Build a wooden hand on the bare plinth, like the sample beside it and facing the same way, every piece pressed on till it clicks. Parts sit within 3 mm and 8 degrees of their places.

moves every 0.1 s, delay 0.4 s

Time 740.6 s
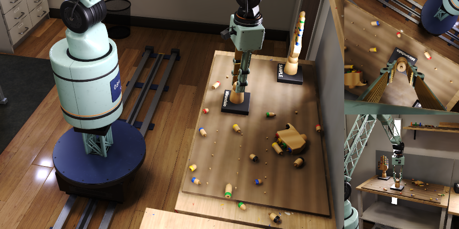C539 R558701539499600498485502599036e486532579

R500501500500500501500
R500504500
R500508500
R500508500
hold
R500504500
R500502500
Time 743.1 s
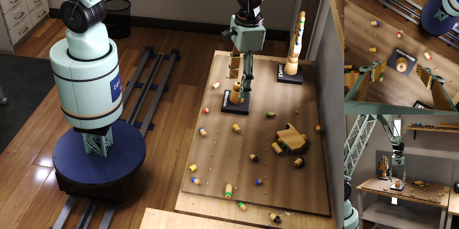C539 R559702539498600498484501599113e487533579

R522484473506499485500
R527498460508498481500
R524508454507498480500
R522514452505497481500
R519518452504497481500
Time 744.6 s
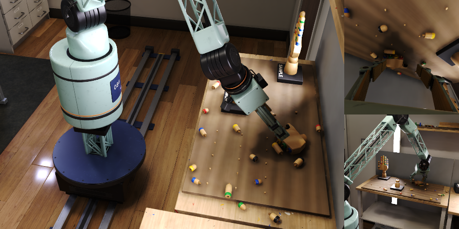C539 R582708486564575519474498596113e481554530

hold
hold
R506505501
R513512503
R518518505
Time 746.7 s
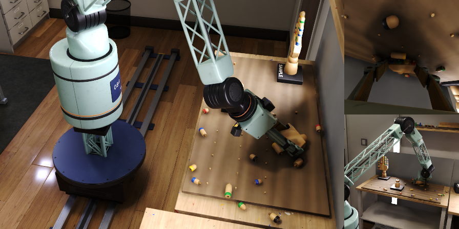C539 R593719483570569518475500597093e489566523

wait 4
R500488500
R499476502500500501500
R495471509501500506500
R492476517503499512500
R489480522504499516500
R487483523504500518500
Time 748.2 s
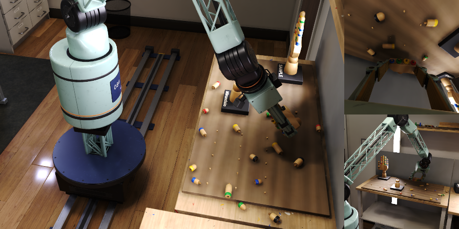C539 R588704493553582522477489597092e486554535

R480482532501502529500
R478480535500503532500
R476480536498505535500
R475480538496506537500
R476481539494506538500
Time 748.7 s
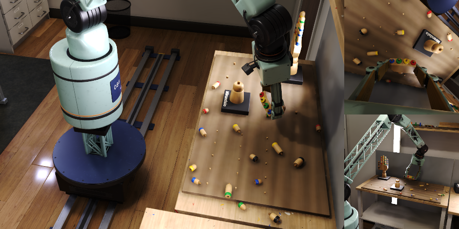C539 R579695509512596525489476597092e493548551

R477482539493506538500
R480483535492506535500
R485485530493505530500
R490494521495504522500
R494503513498503514500
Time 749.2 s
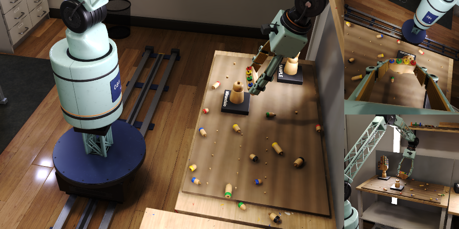C539 R567684529457589518513486598092e511555564

R497506506500502508500
R499503502
hold
R499500500
hold
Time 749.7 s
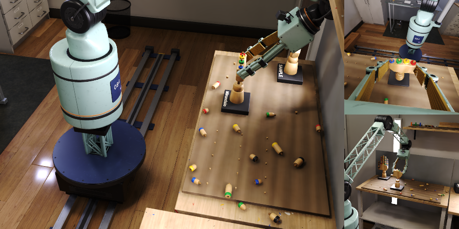C539 R562682539432572515521500598092e523565569

hold
R500501500500499500500
R500504500501499499500
R500506500
R500506500
R501506500
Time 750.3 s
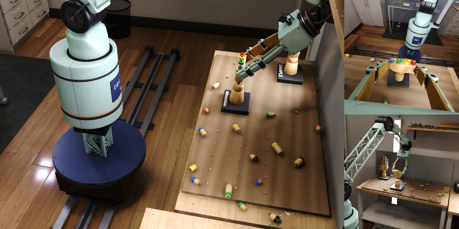C539 R562682539431571516522500598092e525567568

R501507500
R500508500
R500507500
R500507500
hold
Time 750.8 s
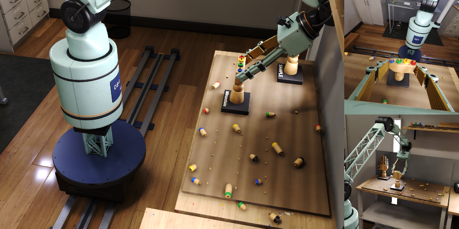C539 R562685539432571516521499598092e525568568

R499504500
R500501500
hold
R500501500
hold
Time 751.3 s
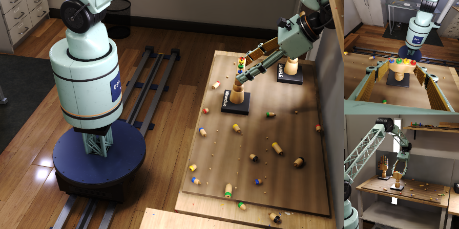C539 R562686539431570516521499598092e526569568

hold
R500500500500500500500
hold
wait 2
R500500500500500500515
hold
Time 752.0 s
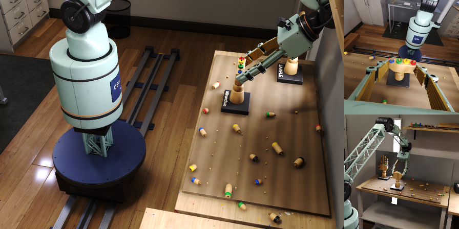C539 R562686539431571516521499598092e526569568

hold
hold
hold
hold
R499499500
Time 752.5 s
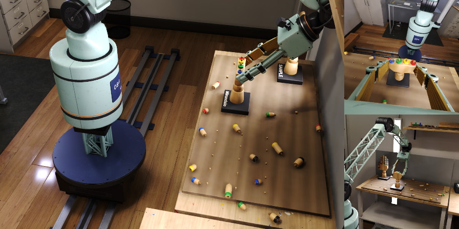C539 R562686539431571516521499598101e526569568

R495496501
R489490502
R483483504
R481480504
R483482504
R488487502500500500500
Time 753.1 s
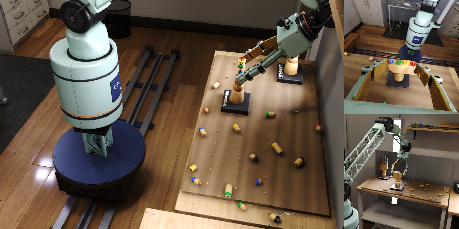C539 R561685539431571516521499598107e525568568

R494493502
hold
hold
hold
hold
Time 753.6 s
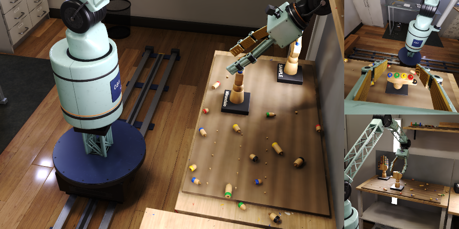C539 R552676541432572515521499598107e517558571

hold
R499500499
hold
hold
hold
R495500493503494497460
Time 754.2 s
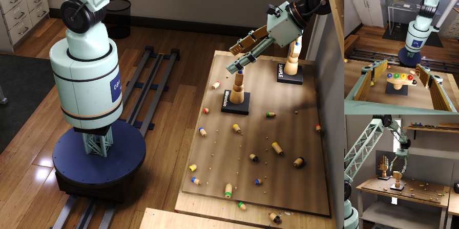C539 R553677541431571515521499598107e517558571

R490500485507488494460
R484502477512481490460
R483507472515475487500
R482511470515472486500
R485515471515471485500
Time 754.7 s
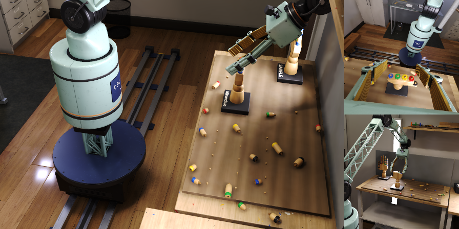C539 R551677539432572514515495599107e516557570

R487518472515470485500
R488519473514470485460
R488520473514470485460
R488520474513469485460
R488520474512469485500
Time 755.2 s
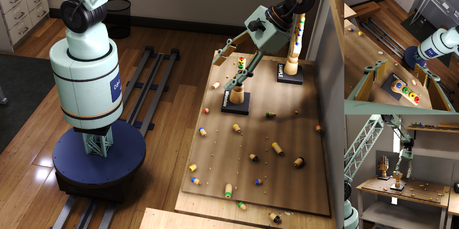C539 R542682525445583508466470589092e504548567

R488519476511470485500
R489519476511471485500
R489517478510472486500
R490517478508473487500
R490517479507474487500
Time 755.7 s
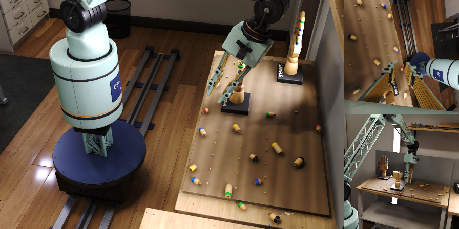C539 R536693511465593506419466547030e492542561

R490517480507475487500
R490516480506475487500
R491515483504478489500
R493510488503484492500
R497506492501490495500
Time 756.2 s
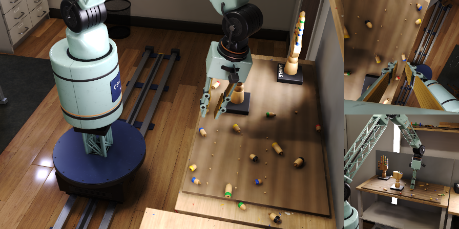C539 R530703499484598510401484497030e481540552

hold
R499501500499499499500
R500500500
R500500500500500500500
hold
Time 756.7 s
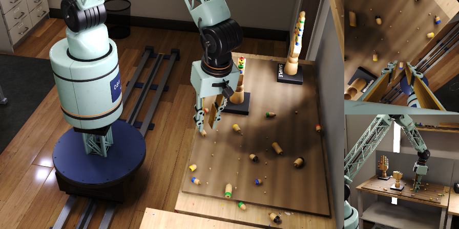C539 R526709492495599514406500466030e475542544

hold
R499510502
R499521503
R499527503
R499522503
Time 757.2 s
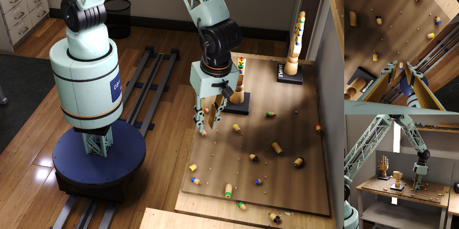C539 R526709493496599513406500466030e475541544

R499512502
hold
hold
hold
R500500500500499500470
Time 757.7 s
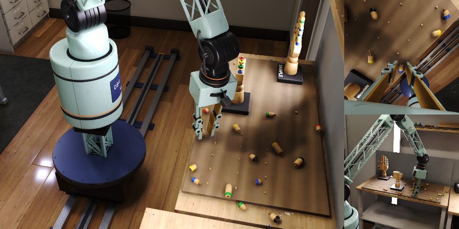C539 R526719494495599514406500466030e479545541

hold
hold
hold
hold
hold
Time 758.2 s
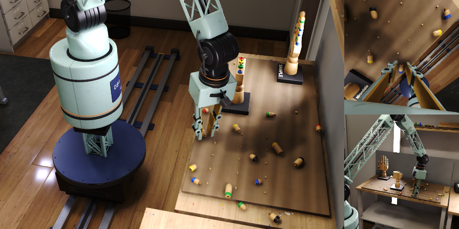C539 R526719494495599513406500466030e479545541

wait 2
R500487500
R500473501499501501500
R502463508493503503500
R505465515486505506500
R506468520481506508500
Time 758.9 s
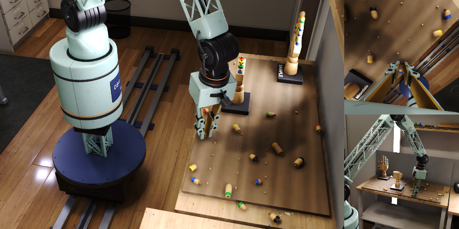C539 R526719494495599513406500466015e479545541

R508473520480506508500
R509477521480505507500
R509478521480505505500
R509477520479505504500
R509477520479506504500
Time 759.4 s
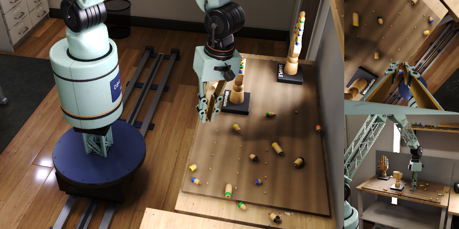C539 R528701500488599494404487474015e476532563

R509477521478506504500
R510476522477506503500
R511475523475506502500
R513475524474505500500
R515477526473504498500
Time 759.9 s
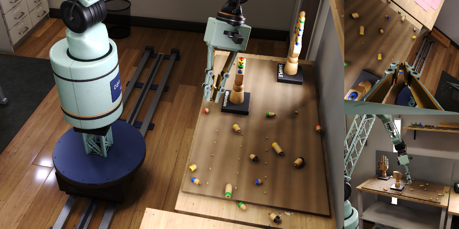C539 R532690510479591463404474489015e479528580

R517479526472504497500
R524481527470503496500
R531482528467503494500
R535485527467501493500
R535492522470500493500
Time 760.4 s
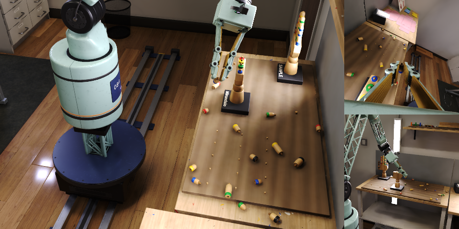C539 R538677522475567430404474510015e488529599

R525502512478499495500
R513511502487499497500
R503511497
hold
hold
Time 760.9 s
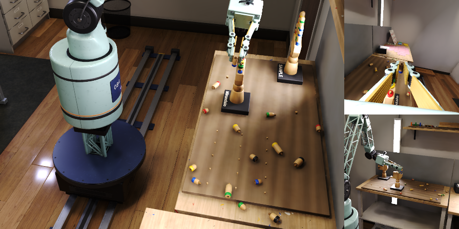C539 R554668535478526406403495522015e513544616

hold
hold
hold
R500502500499500500500
R500504500
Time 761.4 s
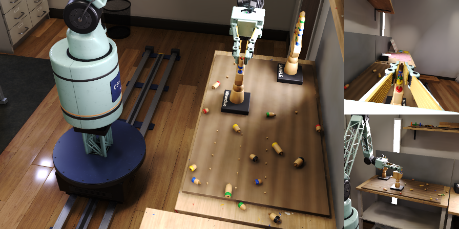C539 R558672536479516403402500521015e522553618

R501505500
R500505500
R500505500
R500506500
R500506500
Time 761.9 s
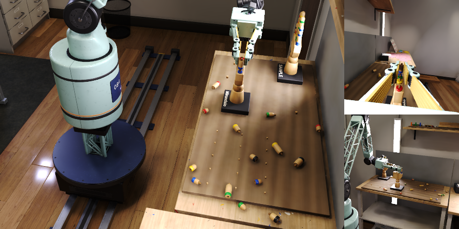C539 R558673536479515403402500521015e524554618

R500506500
hold
hold
R500503500
R500501500
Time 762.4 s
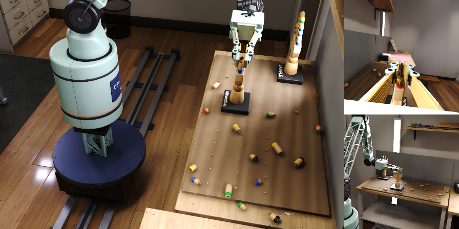C539 R558675536479514403402500521015e525556618

hold
hold
R500500500500500500500
hold
hold
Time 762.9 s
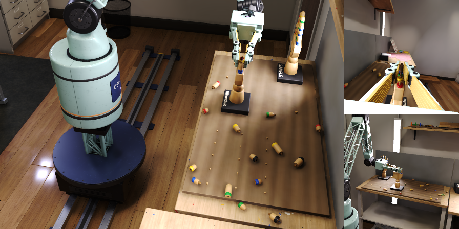C539 R558675535479514403402500521015e525556618

hold
R500500500500500500514
hold
hold
hold
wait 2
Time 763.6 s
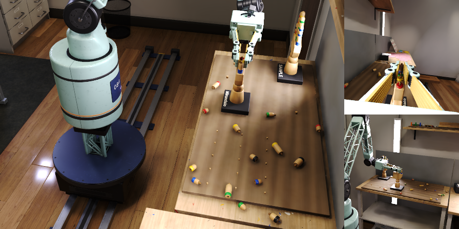C539 R558675536479514403402500521015e525556618

R501500503
R502499509501500500500
R502497515500501498500
R501493515498504494500
R499490509495508488500
R494485498491513481500
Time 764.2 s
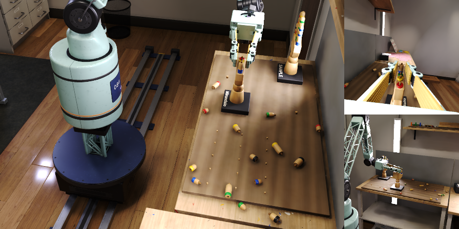C539 R558675536479514403402500521029e525556618

R488483489488517475500
R485483484486519473500
R484484481485520472500
R483486479485521472500
R481487478485521473500
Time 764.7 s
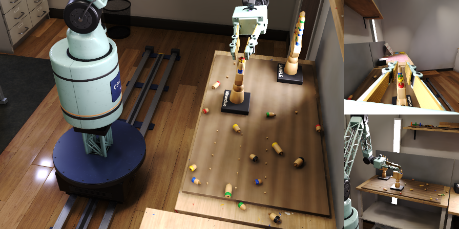C539 R557669540469512406409523533029e526556621

R481489476485521473500
R481491474485521473500
R480493472486521474500
R480497471487521474500
R481500470487522474500
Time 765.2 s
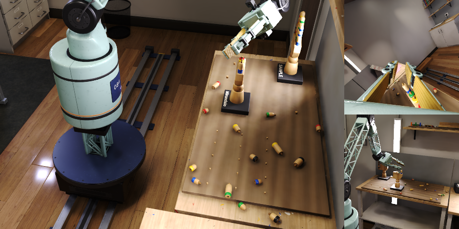C539 R548662530442512420449572548029e526557608

R482503469486522474500
R484506469486523475500
R485510470486523475500
R487514471485523476500
R488517472485524477500
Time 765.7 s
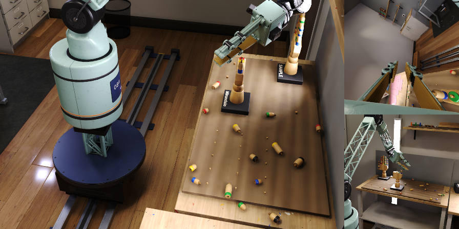C539 R537660515423528443509593534029e521555589

R491520472485524478500
R491521472485525479500
R491523472485526479500
R492524471485527480500
R492524471485527480500
